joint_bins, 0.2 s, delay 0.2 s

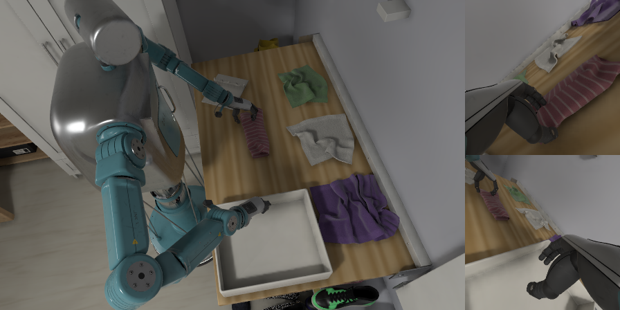R joints 21 91 -57 128 39 -22 41, 340 -318 936, 1 10 -99, 91 42 5, 50, tips 15 14 124, 21 79 125, 4 80 125. L joints 16 38 -52 109 -2 -61 64, 410 175 816, 6 -5 -100, -100 0 -6, 50, tips 15 -14 124, 21 -79 125, 4 -79 125. Torso joints 391. Base. Camera 305 -713 1915, 1 55 -84, 98 -18 -11

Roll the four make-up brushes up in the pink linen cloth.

128 128 128 128 128 128 128 135 128 128 128 128 128 128 128 128 128 126 127 129 127 122 129 131 100 128 127 128 128 131 128 128 132 128 128 128 128 128
